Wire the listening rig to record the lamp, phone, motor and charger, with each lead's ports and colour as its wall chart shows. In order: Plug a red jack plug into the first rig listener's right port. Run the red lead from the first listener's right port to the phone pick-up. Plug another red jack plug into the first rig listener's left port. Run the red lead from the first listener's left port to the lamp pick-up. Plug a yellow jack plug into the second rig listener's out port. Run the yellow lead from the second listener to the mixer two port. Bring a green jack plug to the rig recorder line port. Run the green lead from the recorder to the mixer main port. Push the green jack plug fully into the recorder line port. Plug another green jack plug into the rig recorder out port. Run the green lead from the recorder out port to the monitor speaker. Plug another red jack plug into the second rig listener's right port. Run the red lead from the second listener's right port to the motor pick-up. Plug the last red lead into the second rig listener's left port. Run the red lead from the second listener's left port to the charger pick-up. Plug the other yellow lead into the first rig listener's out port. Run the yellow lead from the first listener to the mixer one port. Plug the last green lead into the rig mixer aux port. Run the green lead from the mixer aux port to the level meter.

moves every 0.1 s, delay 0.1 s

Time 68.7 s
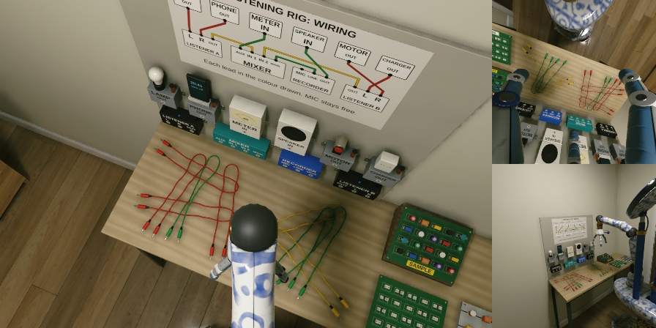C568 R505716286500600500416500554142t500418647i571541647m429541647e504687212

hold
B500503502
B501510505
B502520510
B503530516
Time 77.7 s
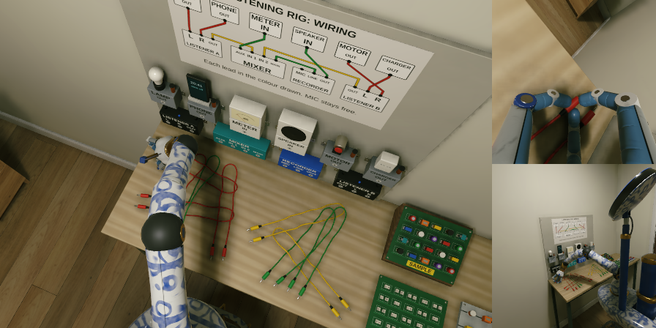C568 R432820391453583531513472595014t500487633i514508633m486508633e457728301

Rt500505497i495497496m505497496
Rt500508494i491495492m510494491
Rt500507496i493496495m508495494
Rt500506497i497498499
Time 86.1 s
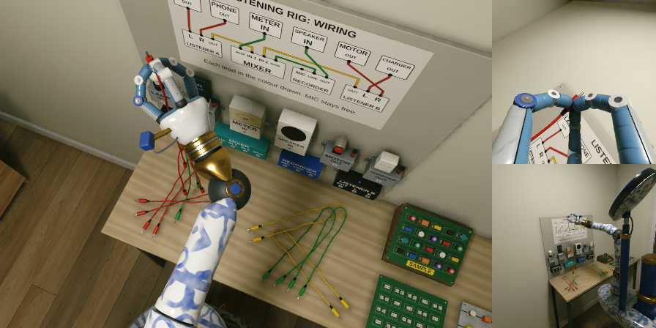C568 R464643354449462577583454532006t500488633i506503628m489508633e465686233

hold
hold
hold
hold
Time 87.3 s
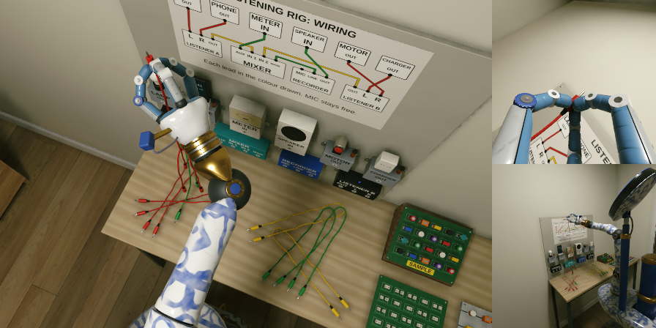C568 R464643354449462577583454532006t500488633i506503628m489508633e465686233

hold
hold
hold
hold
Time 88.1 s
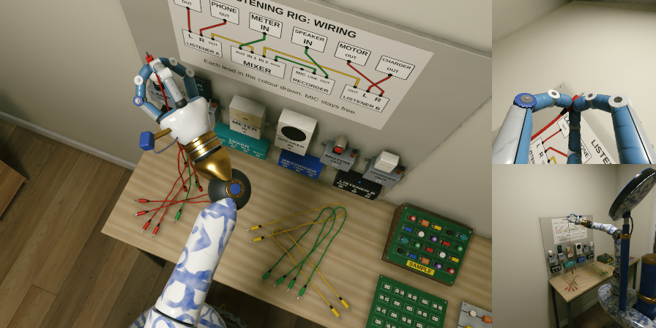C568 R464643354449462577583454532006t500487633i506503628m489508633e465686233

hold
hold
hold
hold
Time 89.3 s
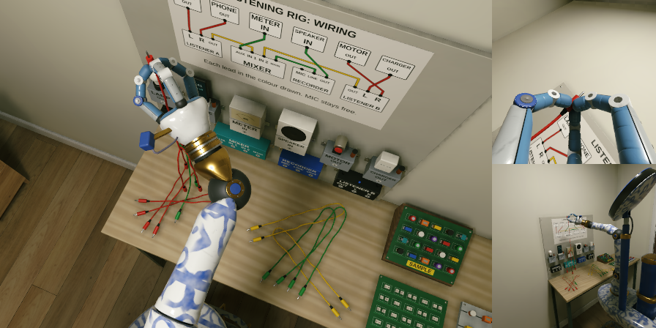C568 R464643354449462577583454532006t500488633i506503628m489508633e465686233

hold
hold
hold
hold
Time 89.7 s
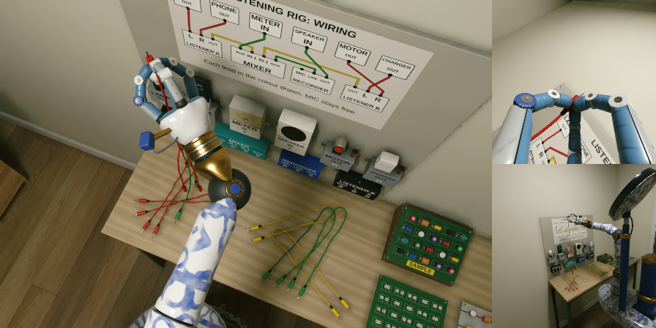C568 R464643354449462577583454532006t500488633i506503628m489508633e465686233

hold
hold
hold
R500521500
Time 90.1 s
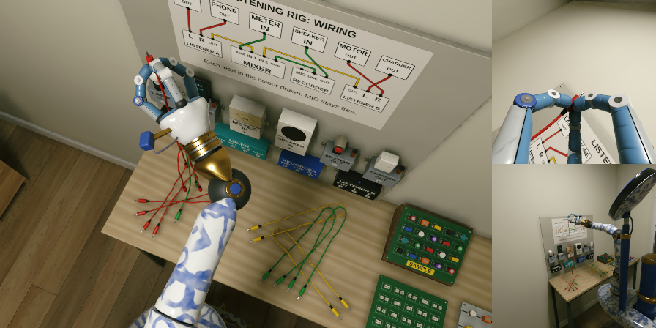C568 R464643354449462577583454532006t500488633i506503628m489508633e465686233

R500532500
R500484500
R500441500500500499500i498499499m508494492
R500488499
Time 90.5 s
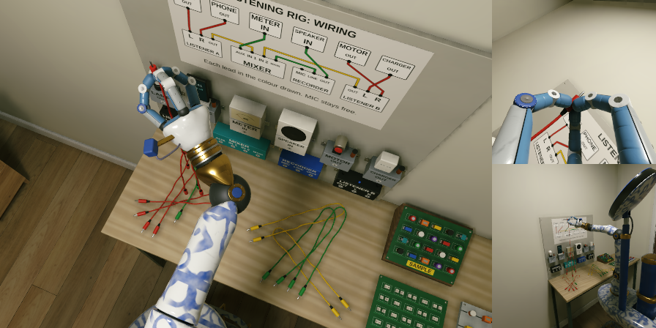C568 R464646355449462577583454532006t500488633i506503628m489508633e464686233

R501547499
R500508499m509493492
R500451500t500508494i497498499m510492492
R500490500t500509494m510491491
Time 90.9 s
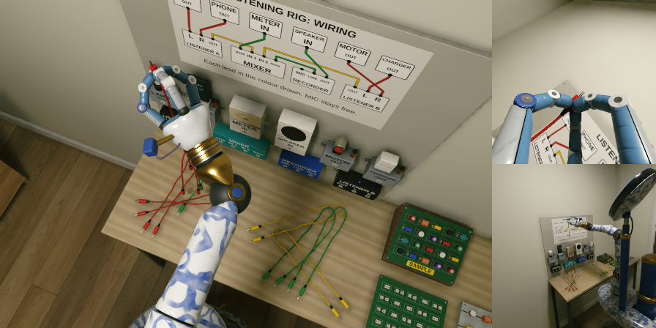C568 R464646354449462577583454532005t500488633i506503627m490509632e464686233

R500547500
R500508500i498499500m509491492
R500452500
R500491500t500508494i499500501m507491492
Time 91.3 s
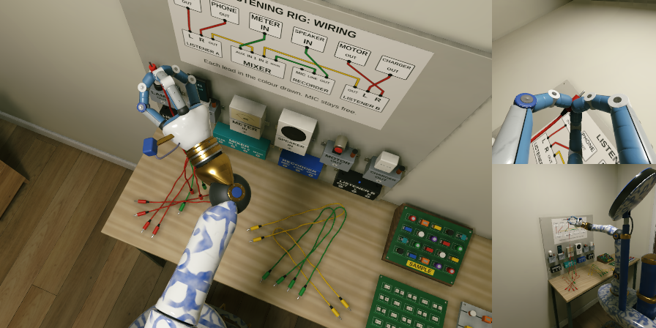C568 R464646354449462577583454532004t500488633i505502627m491509632e465686233

R500547500t500507495i500500502m506491493
R500508499i501500502m506492493
R500444500t500506495i501501502m505492493
R500449499m505492494
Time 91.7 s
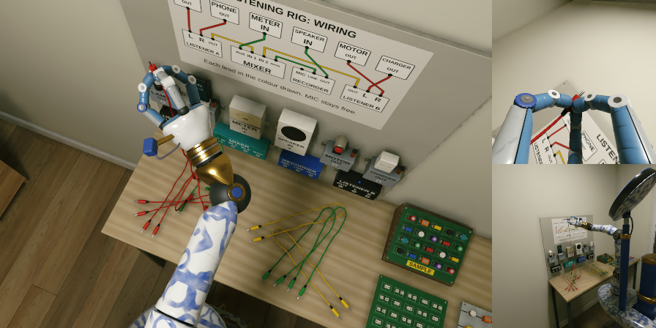C568 R464646354449462577583454532004t500488633i505502627m491509633e464686232

R500485499t500506496i501501502
Rt500507495i501500502m506491493
hold
hold
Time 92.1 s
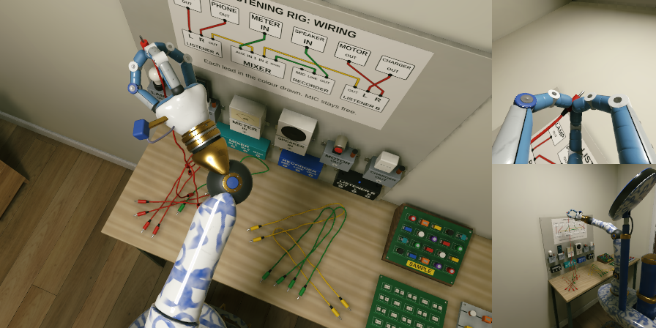C568 R464633354449463577582453532005t500488633i505503627m490509633e466687236

hold
hold
hold
hold
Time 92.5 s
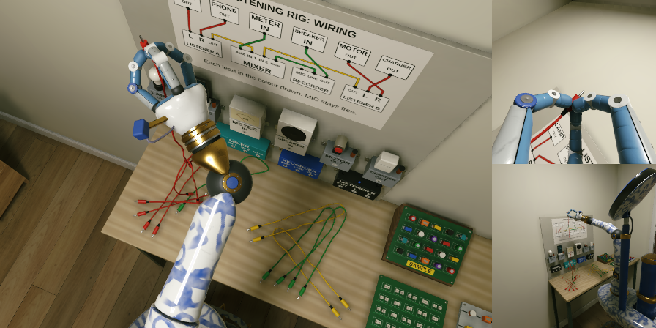C568 R464633354449463577583454532005t500488633i505503627m490509632e466687236

hold
hold
hold
hold
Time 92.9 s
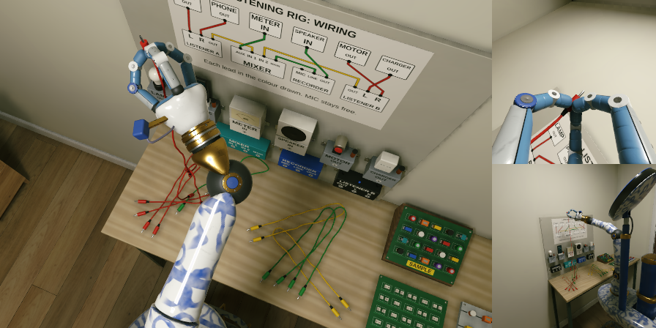C568 R464633354449463577583454532005t500488633i505503627m490509632e466687236

hold
hold
Rm506490493
hold
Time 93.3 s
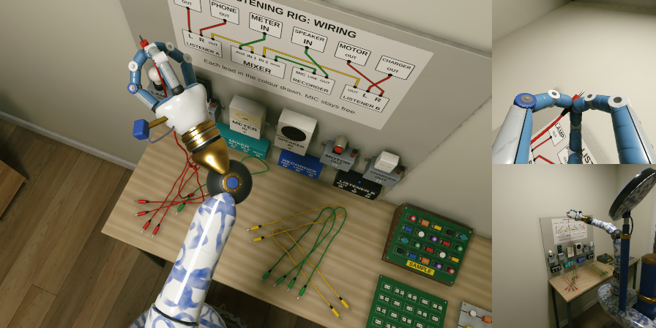C568 R464633354449463577583454532005t500488633i505503627m490509632e466687236

hold
hold
hold
hold
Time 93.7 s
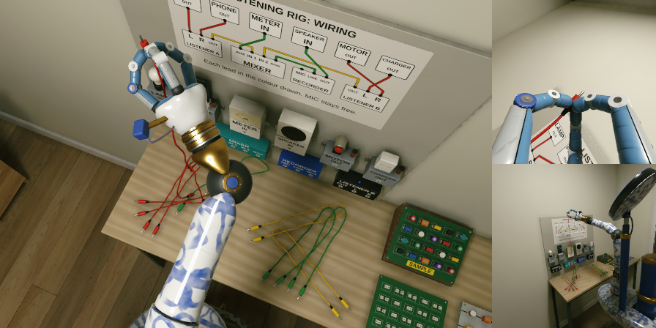C568 R464633354449463577583454532005t500488633i505503627m490509633e466687236

hold
hold
Rm505489493
hold
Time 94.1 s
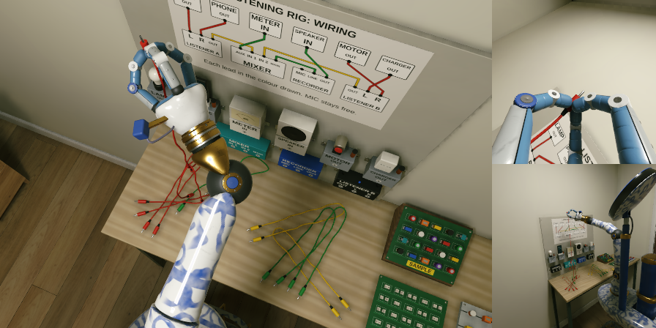C568 R464633354449463577583454532005t500488633i505503627m490509633e466687236

hold
hold
hold
hold
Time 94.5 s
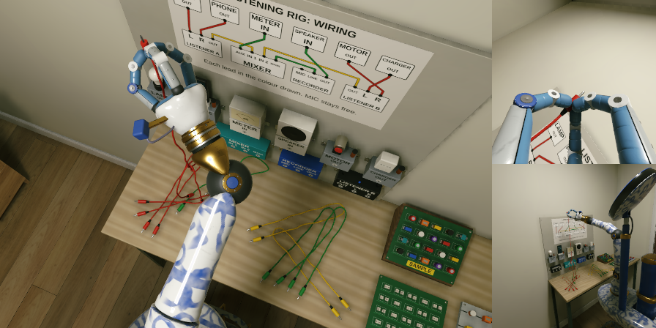C568 R464633354449463577583454532005t500487633i505502627m490508633e466687236

hold
hold
R500521500
R500533500
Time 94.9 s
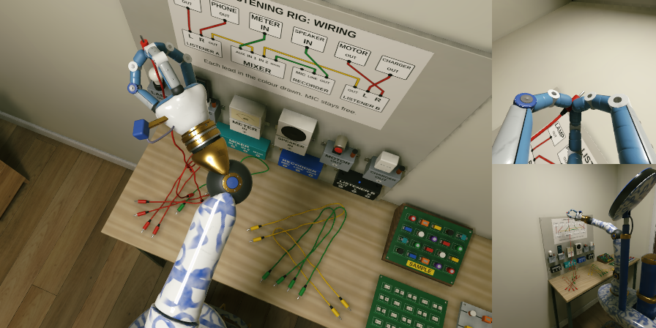C568 R464633354449463577583454532005t500487633i505503627m490508633e466687236

R500491500
R500440501
R501470500
R501538500
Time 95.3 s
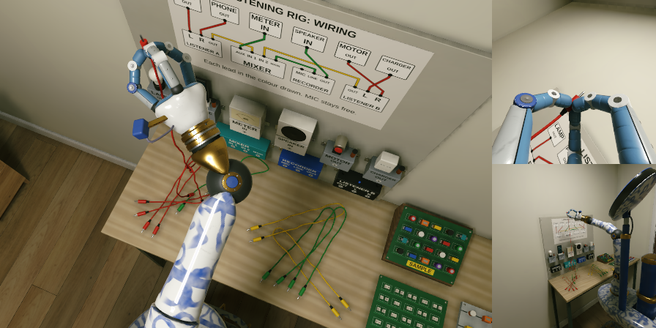C568 R464629354448463577582453532005t500487633i505503628m489508633e467687238

R499543498
R499482500
R500447501
R501496500
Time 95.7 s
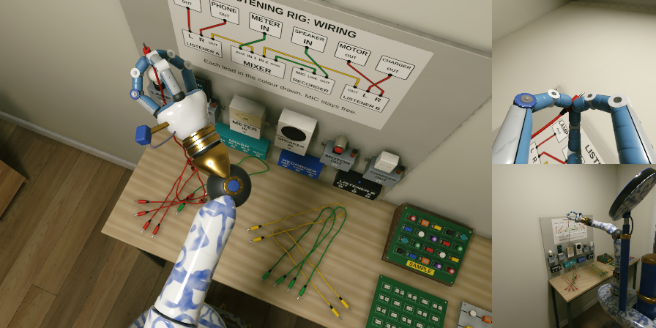C568 R464630354449462577582453532005t500488633i506503628m489508633e467687239

R501553500
R500523499
R500456501
R500452500t500507495i502501502m506491493
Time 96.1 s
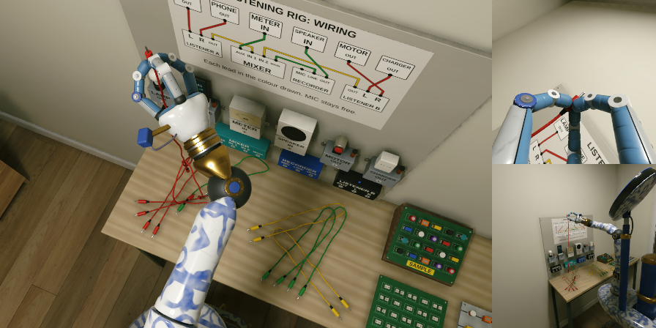C568 R464638354449462577583454532005t500487633i506503628m489507633e465686234

R501501499i501501501m507491492
R500526499t500508494i500500501m508491492
R500516500
R500504501i499499500
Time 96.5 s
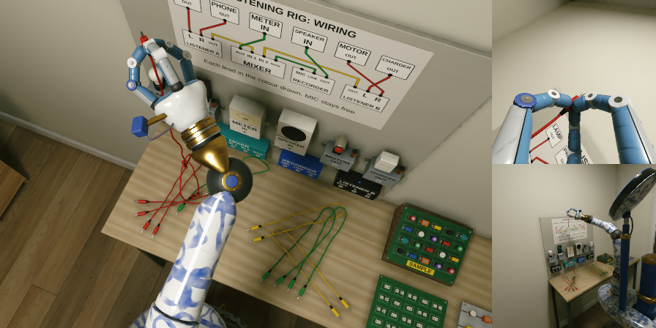C568 R464632354449462577583454532006t500488633i506503628m489507633e466687236

R500500500500500500500
Rt500506495i501501502m505493494
R500500500
hold
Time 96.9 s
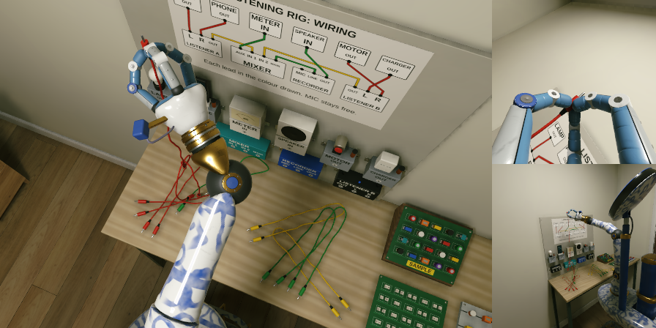C568 R464633354449462577583454532006t500487633i506503628m489507633e466687236

Rm506492493
Rt500507495i500500501m507492493
hold
Ri500499501m508492493
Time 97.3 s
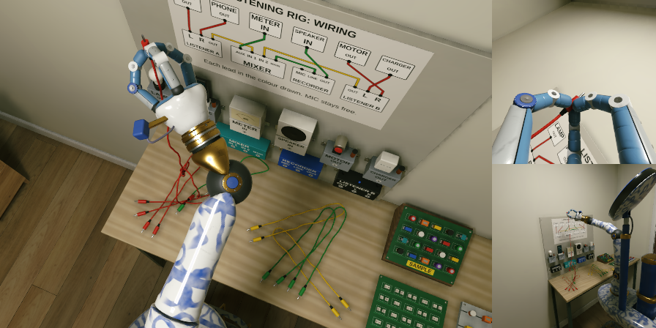C568 R464633354449462577583454532006t500488633i506503628m488507633e466687236

hold
hold
hold
hold
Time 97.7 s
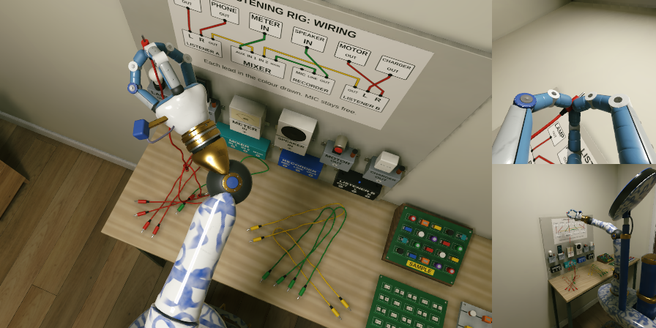C568 R464633354449462577583454532006t500487633i506503628m489507633e466687236

hold
hold
hold
hold
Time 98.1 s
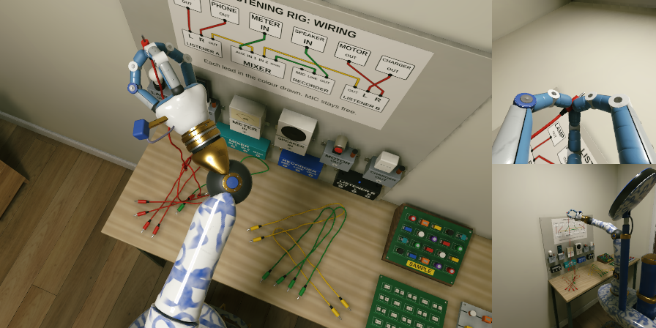C568 R464633354449462577583454532006t500487633i506503628m489507633e466687236

Rm508493493
hold
hold
R500478500
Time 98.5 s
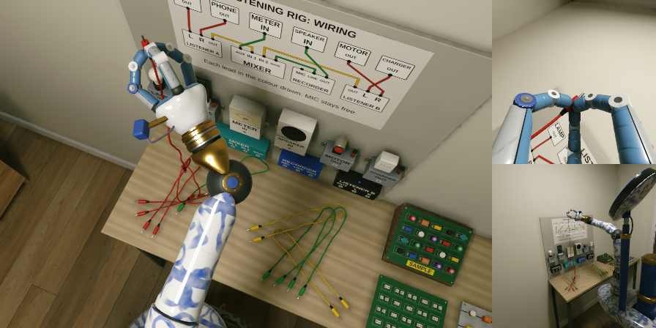C568 R464633354449462577583454532006t500488633i506503628m489508633e466687236

R500456500
R501451500i499498499m509493492
R502452500t500509494i498498498m510493491
R501468499i496497498m511492491
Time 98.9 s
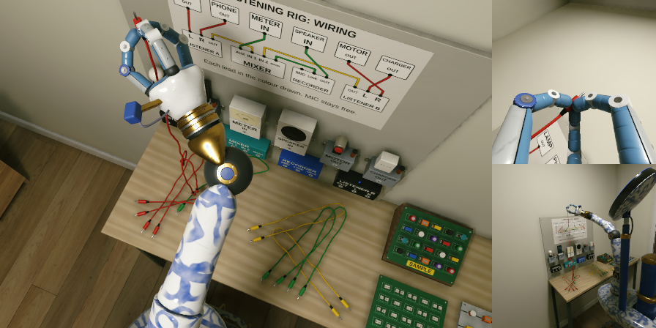C568 R464619354449463577582453532006t500488633i506503628m489508633e470688244

R500504500t500510493m511491490
R499533499
R498545499t500509494i498499501
R500546501t500508494i499500501m509491491
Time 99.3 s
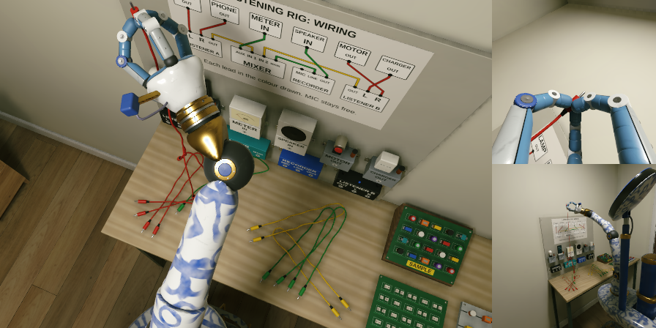C568 R464618354449462577583454532004t500488633i505502626m490508632e470688244

R500518501i500500501
R500480500i500500502m509491492
R501459501t500507495i501501502m508492492
R501453500
